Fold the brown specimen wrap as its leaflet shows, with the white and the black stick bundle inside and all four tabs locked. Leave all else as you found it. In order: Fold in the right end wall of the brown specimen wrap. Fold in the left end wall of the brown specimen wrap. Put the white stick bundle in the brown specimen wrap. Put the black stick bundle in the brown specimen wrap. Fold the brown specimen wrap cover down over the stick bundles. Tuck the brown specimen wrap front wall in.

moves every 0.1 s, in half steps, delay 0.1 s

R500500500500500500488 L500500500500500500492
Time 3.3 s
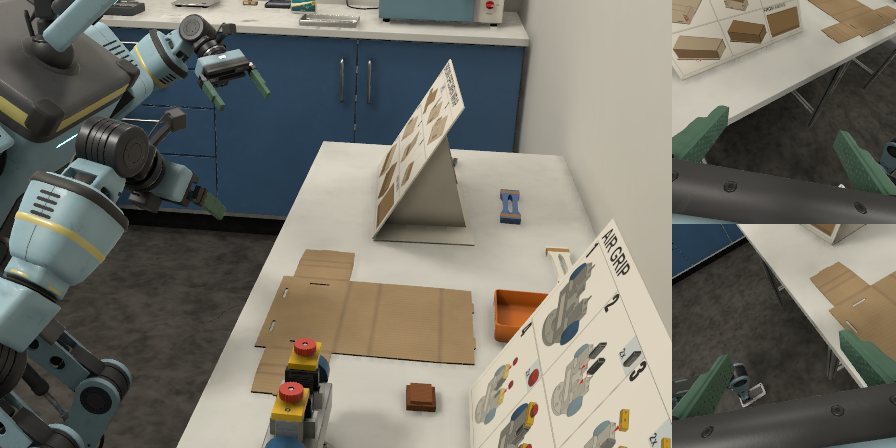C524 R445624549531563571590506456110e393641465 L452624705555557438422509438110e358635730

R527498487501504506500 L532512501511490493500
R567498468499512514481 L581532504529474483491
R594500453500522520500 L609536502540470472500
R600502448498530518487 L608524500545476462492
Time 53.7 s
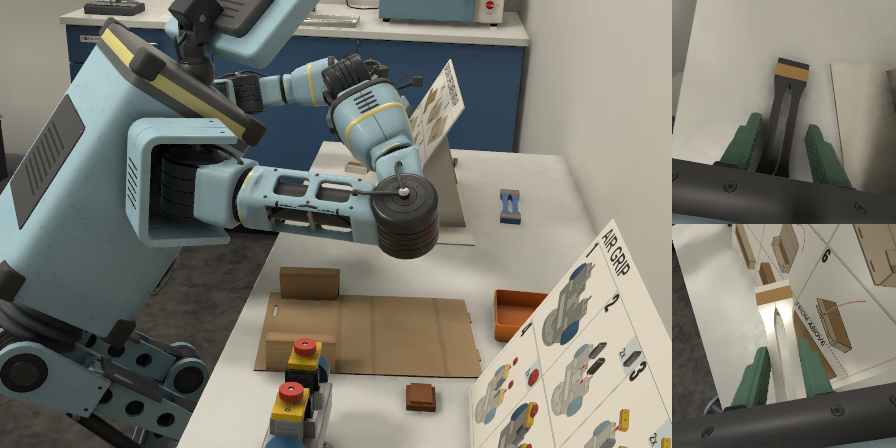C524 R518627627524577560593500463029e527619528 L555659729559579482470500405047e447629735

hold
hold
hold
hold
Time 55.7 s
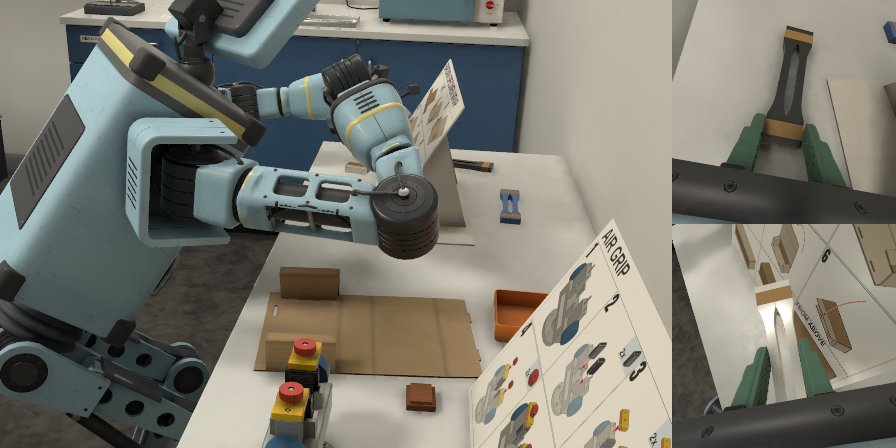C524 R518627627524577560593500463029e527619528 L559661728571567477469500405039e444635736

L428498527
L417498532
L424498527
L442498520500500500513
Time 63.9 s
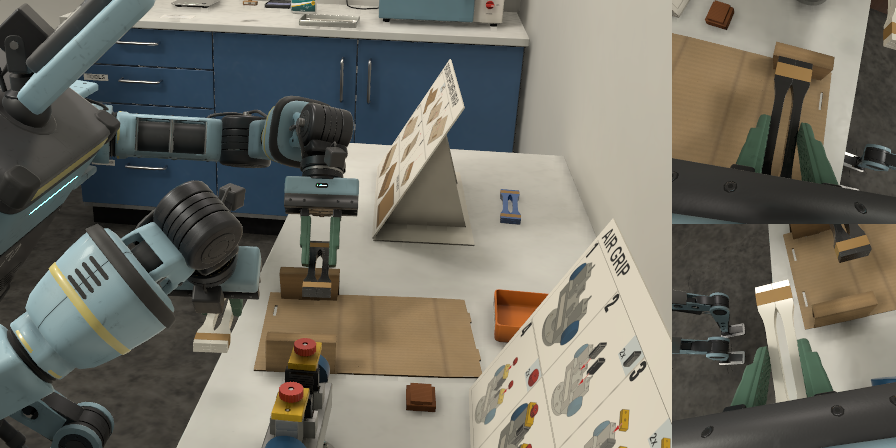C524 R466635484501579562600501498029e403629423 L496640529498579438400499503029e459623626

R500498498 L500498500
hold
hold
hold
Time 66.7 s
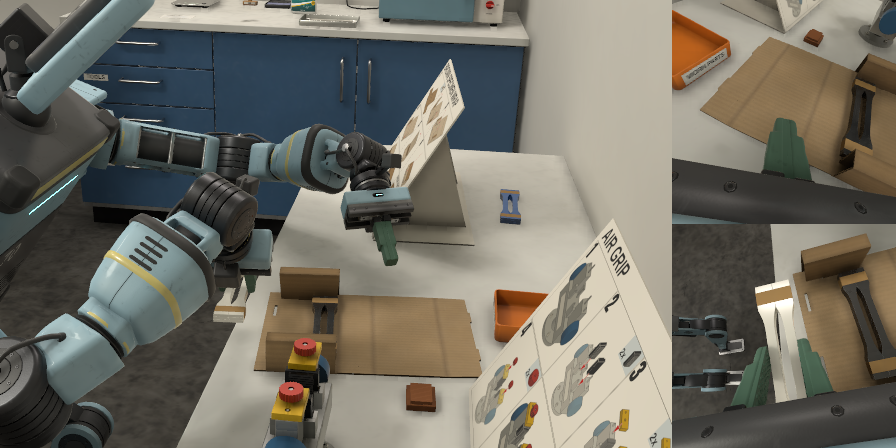C524 R466643519502579562600500498029e417634435 L526648554522552418403501475000e454638642

R500500500 L536502537488490497500
L513500513496496498500
hold
hold
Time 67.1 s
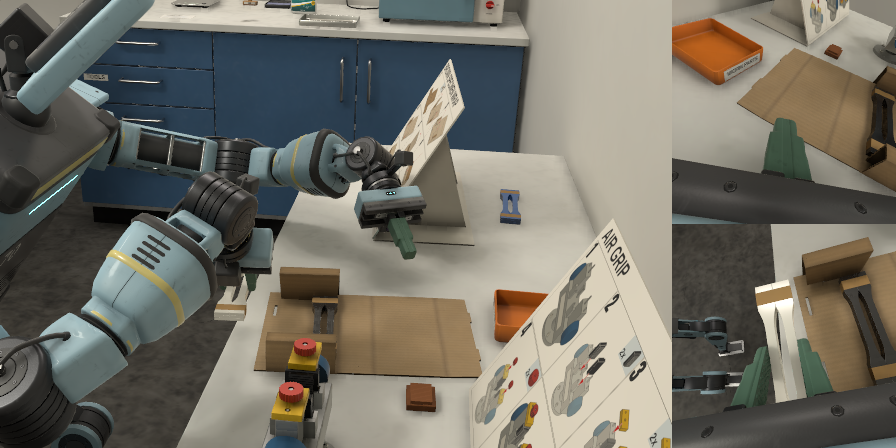C524 R466643520502579562600500497029e417635436 L532649560528545415405500468000e452641645

hold
hold
R542512514
R583522530
R594530537
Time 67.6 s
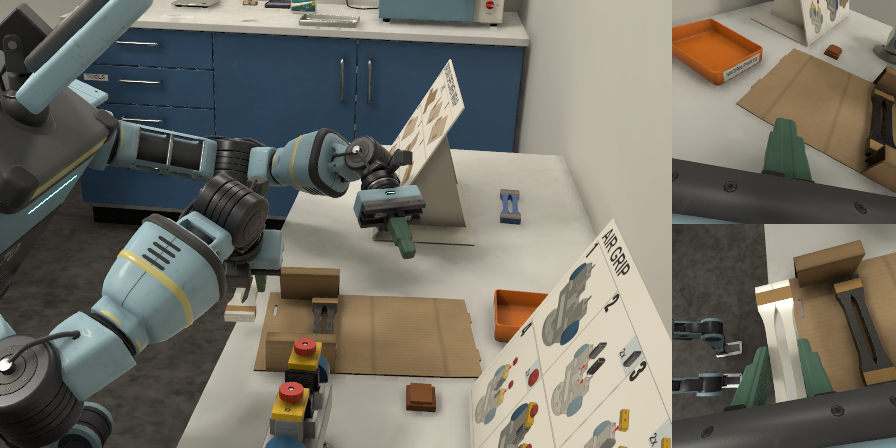C524 R472645522502579562600500498029e419635438 L532648560528546416405500468000e452641645

R581536531
R548550518 L498500500
R516562504
R502560500500500500500
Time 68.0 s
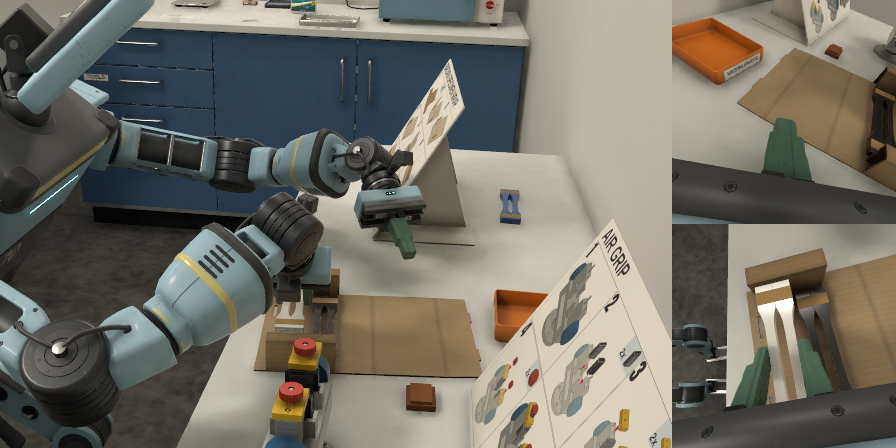C524 R486654528501579562600500498029e428637449 L532649560528546416405500468000e452641645

R500544500500500500510
R500524500500500500508
hold
hold
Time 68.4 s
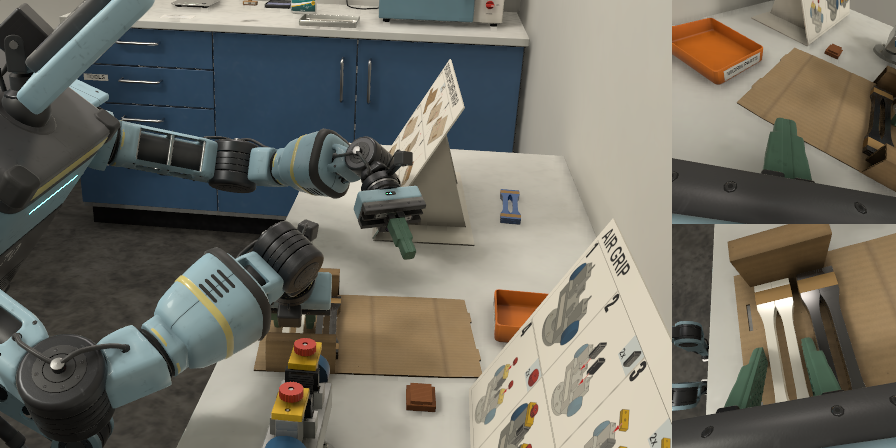C524 R486662527501579562600500498037e426642449 L532649560528546416405500468000e452641645

R500496500
R500480500
R500458500
R500436496
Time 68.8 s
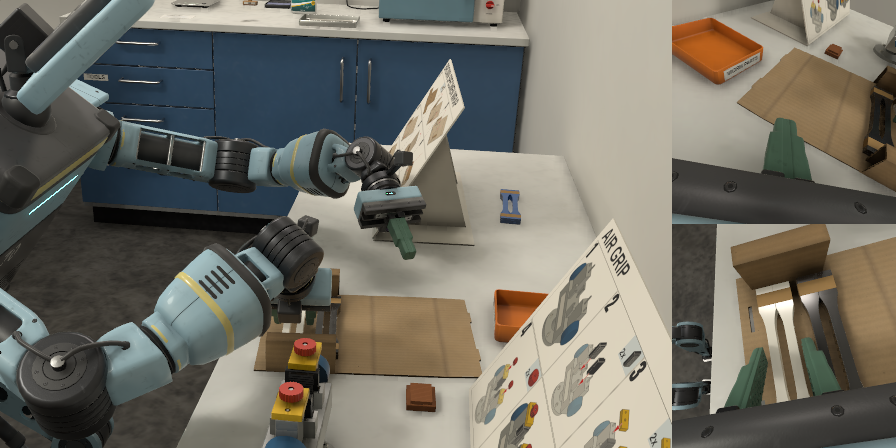C524 R486659527501579562600500498037e426641449 L532649560528546416405500468000e452641645

R499426494500504500503
R497452512502528498500
R493488533502554498500
R490504541504566498500
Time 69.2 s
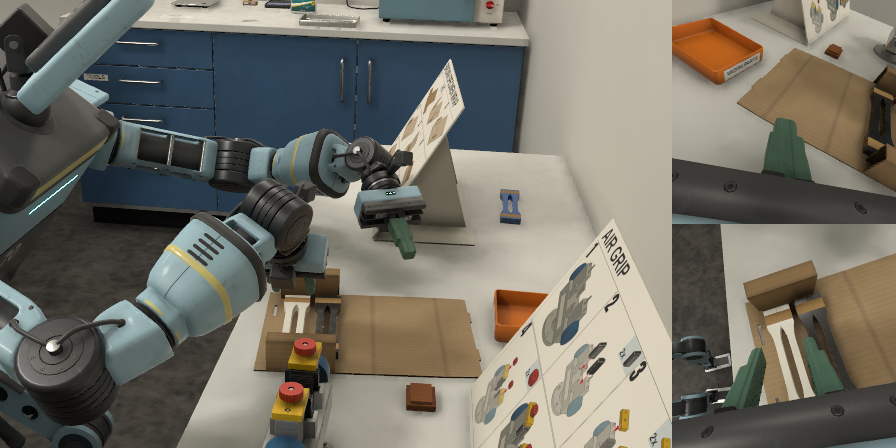C524 R486648529511578561599499483040e427635448 L532649560528546416405500468000e452641645

R490504543504568496504
R490504541504568496500
R490504541504568496503
R488504539504568496500
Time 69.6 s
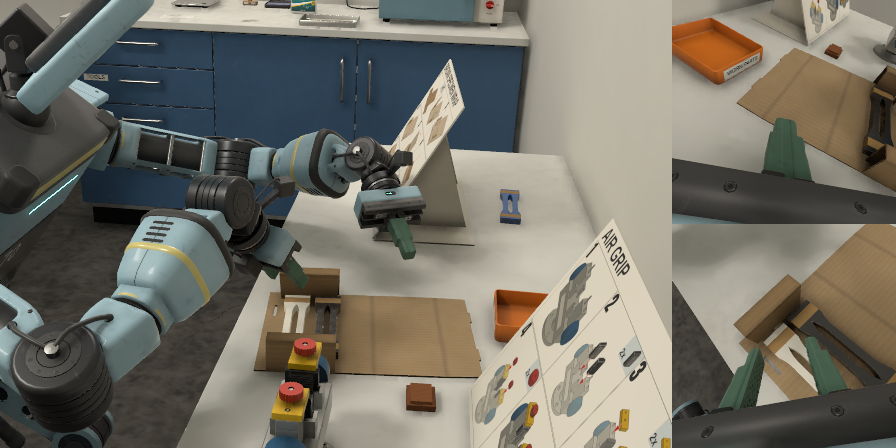C524 R483649538543576549577497437047e426636447 L532649560528546416405500468000e452641645

R487502537504568496500
R487502535506568495500
R485502536506568495505e540494587
R485504534504568496500e543464590
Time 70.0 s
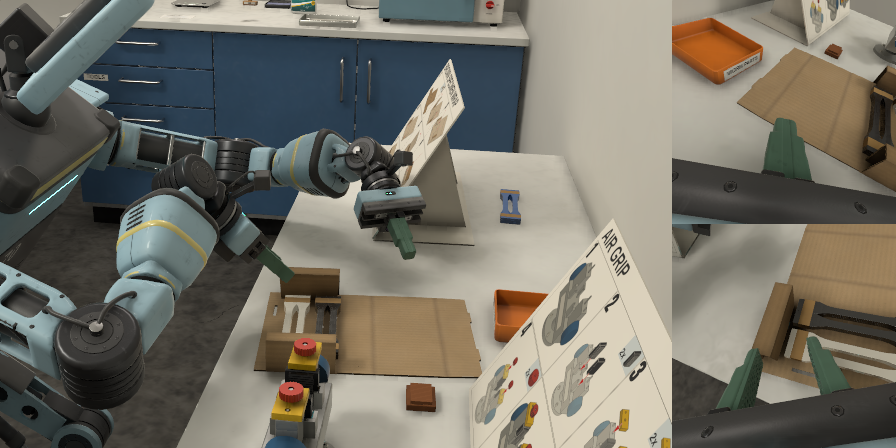C524 R480649546565572524536498407052e433637459 L532649560528546416405500468000e452641645

R491508529502564498497e538442585
R506518520502542498500e521454554
R523530510502518498497e508472519
R534538501e502476500
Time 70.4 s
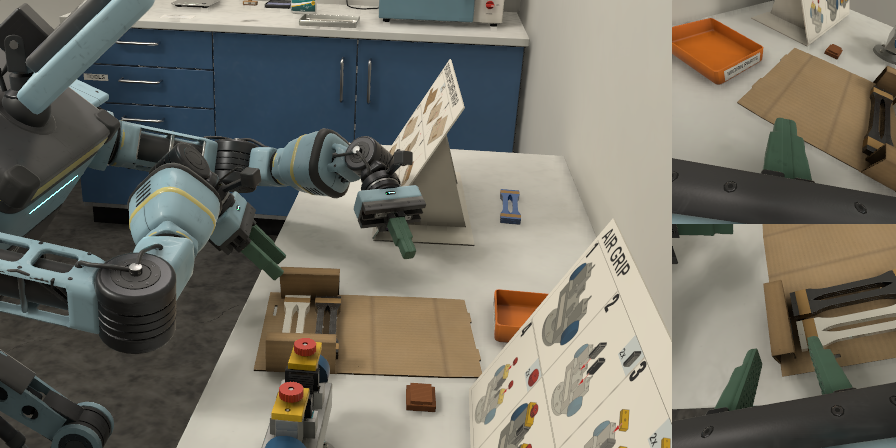C524 R480651552571571500500500400049e440628476 L532649561528546416405500468000e452641645

R536536499500500502460e502482496
R524524500500500502460e500496498
R508508499500500500468e500500498 L500500500
R500502500
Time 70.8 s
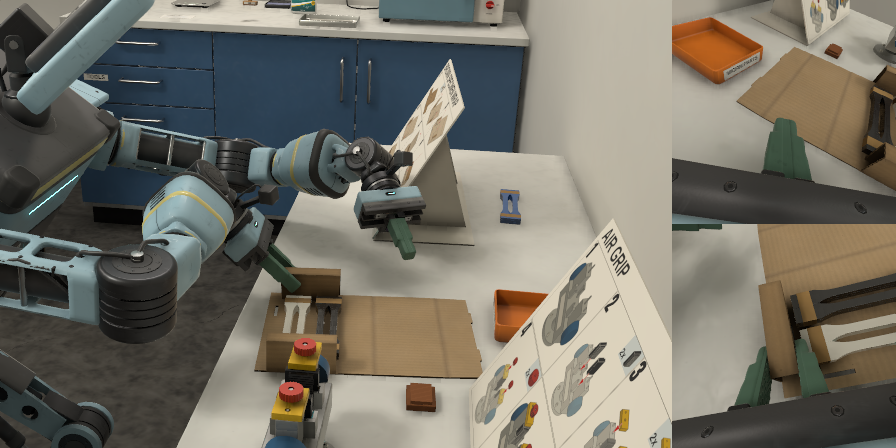C524 R486658552571571498497500400024e441625476 L532649560528546416405500468000e452641645

hold
hold
R496498500499498488500 L503520490
R494494501500498476500 L504540482500502500500
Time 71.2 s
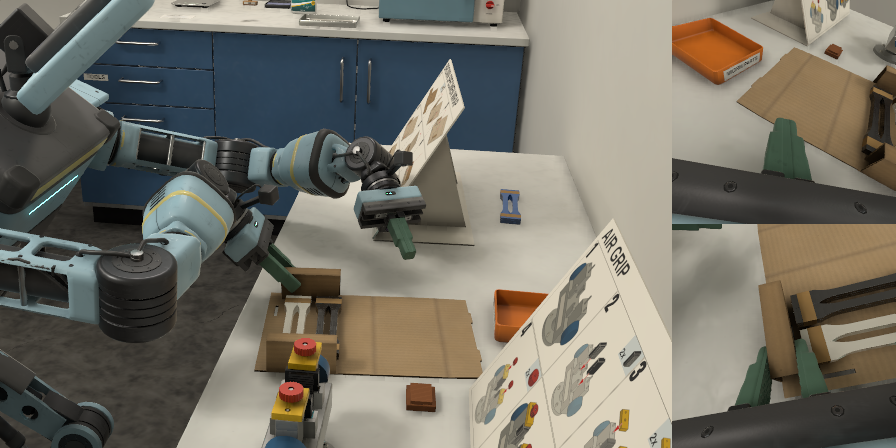C524 R486658552571570498497500400024e441624476 L532649560528546416405500468000e452641645

R492492499499500472500e500490498 L504546480
R492492499500500474500e502472502 L504538480
R494496501500500478500e502472504 L505526471
R494498501499500484500 L508516461
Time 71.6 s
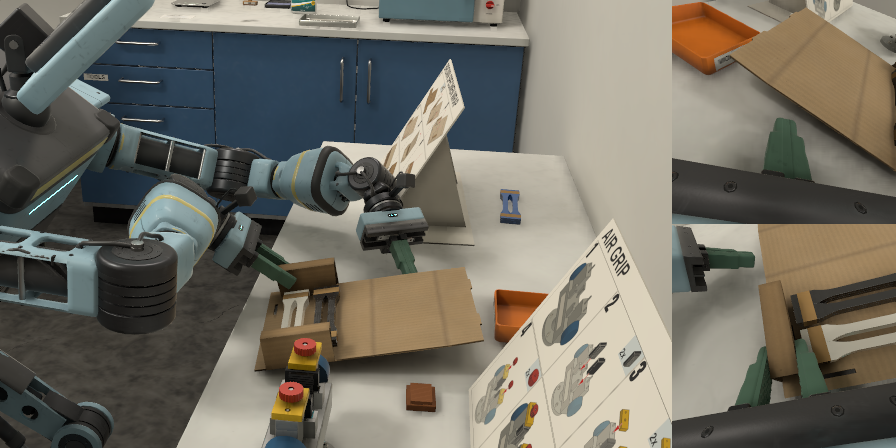C524 R485656552584554498498501400024e441622475 L533658555527546415405500469000e452645641

Re502490502 L510506455
R498502500 L510502455
L509500463
R500504500500500502500 L506498475
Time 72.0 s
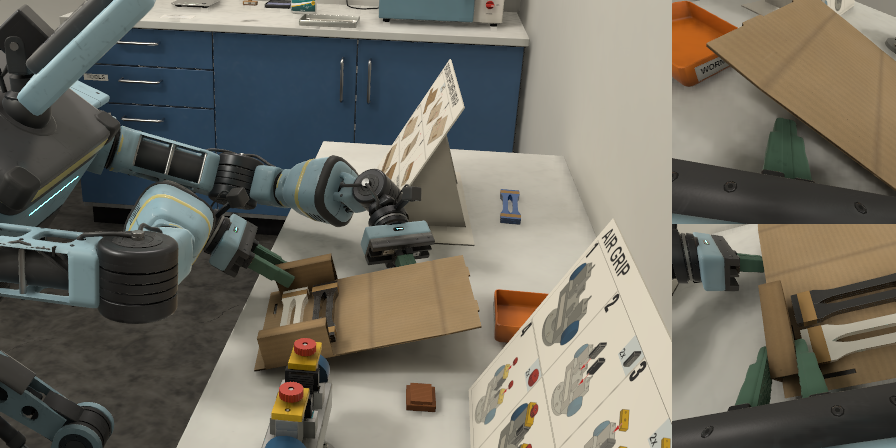C524 R484656552586550498498500400024e441619476 L535659546527545415405500469000e454645632

R504510500499500514500e500488496 L503500490
R508518499501500528500e500484496
R510522499501500534500
R508522499501500532500 L502494500
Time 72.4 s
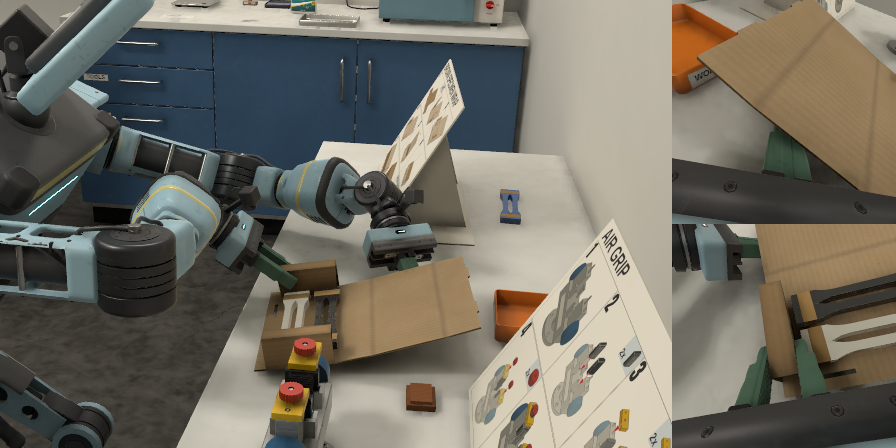C524 R485657552579561498497500400024e441617476 L536659544527546415405500469000e455644629

R504518500500500520500 L512470497
R502516500 L516444495
L497428494
L474420496500500500510
